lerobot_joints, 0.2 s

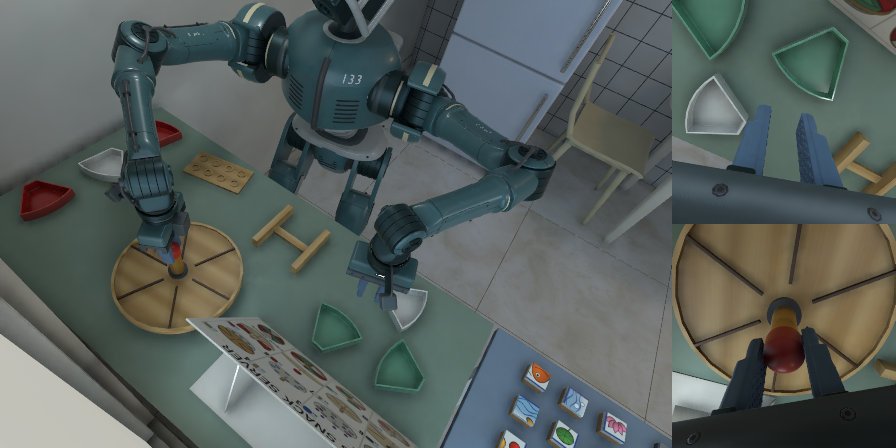R joints 109 18 -115 66 114 -80 114, 571 -117 141, 1 0 -100, -95 -31 -1, 31. L joints 113 49 -107 90 -75 91 -135, 500 277 181, 1 -1 -100, 11 -99 1, 24. Torso joints 322. Base. Camera 896 265 870, -59 -12 -79, -38 91 14
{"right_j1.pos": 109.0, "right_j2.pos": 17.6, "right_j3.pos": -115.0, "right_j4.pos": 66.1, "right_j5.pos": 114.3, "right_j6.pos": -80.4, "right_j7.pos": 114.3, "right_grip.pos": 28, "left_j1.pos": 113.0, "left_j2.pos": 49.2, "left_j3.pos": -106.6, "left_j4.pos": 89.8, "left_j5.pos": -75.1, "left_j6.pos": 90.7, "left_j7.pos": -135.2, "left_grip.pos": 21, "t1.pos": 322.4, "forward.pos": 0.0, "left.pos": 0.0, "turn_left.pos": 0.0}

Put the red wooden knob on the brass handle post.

{"right_j1.pos": 109.0, "right_j2.pos": 17.6, "right_j3.pos": -114.8, "right_j4.pos": 66.0, "right_j5.pos": 114.2, "right_j6.pos": -80.6, "right_j7.pos": 114.4, "right_grip.pos": 0, "left_j1.pos": 113.0, "left_j2.pos": 49.1, "left_j3.pos": -106.6, "left_j4.pos": 89.8, "left_j5.pos": -75.1, "left_j6.pos": 90.7, "left_j7.pos": -135.2, "left_grip.pos": 21, "t1.pos": 322.3, "forward.pos": -0.1, "left.pos": 0.0, "turn_left.pos": 0.0}
